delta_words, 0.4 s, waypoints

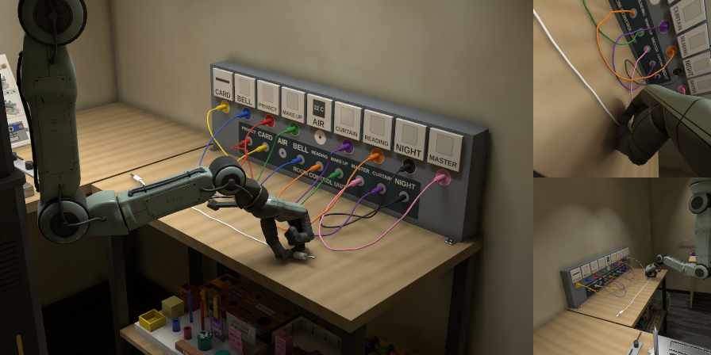R 60 818 1450, 31 90 -31, 71 0 70, 0, tips 22 47 128, 25 66 130, 8 52 85, -13 48 76. Camera 1620, 0 39 92, 100 0 0

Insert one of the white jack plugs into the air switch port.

R left 1 up 19 near 1 tipaway 0 open 1t501505497i501495497m500500493r500501495
